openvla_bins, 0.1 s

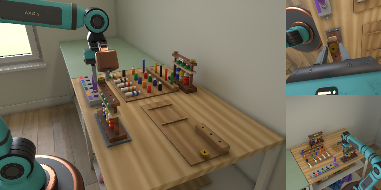R -166 -65 845, 0 89 45, 92 -18 34, 37. Base. Camera 1258, -1 -89 -45

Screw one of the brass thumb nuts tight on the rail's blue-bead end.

128 128 128 127 90 109 85 128 128 128
